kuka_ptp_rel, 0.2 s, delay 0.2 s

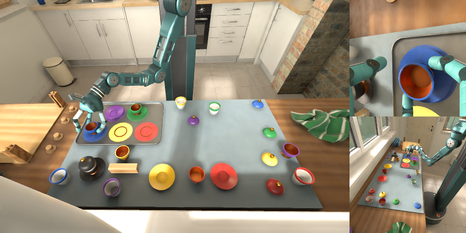R joints 48 23 94 16 -44 165, 512 -418 70, 45 -33 -83, -67 49 -56, 72, tips 0 -44 152, 38 22 153, -38 22 152. Torso joints 621. Base. Camera 947 -1 628, -66 -3 -75, -1 100 -4

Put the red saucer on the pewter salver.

PTP_REL {A1 -0.47, A2 1.05, A3 3.28, A4 -0.98, A5 -4.23, A6 1.51}
GRIP(72.8)
